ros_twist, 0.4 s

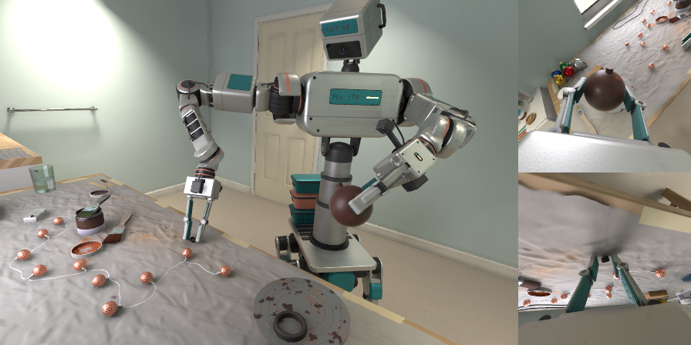R 407 -605 22, 46 -17 -87, 34 94 0, 30. L 707 -266 243, 28 -82 -49, -84 4 -54, 77. Camera 1146 -495 443, -95 11 -28, 11 99 3

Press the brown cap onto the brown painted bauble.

right_twist: {linear: {x: 0.000, y: 0.000, z: 0.000}, angular: {x: 0.00, y: 0.00, z: 0.00}}
right_gripper: {position: 0.009}
left_twist: {linear: {x: 0.000, y: 0.000, z: 0.000}, angular: {x: 0.00, y: 0.00, z: 0.00}}
left_gripper: {position: 0.068}
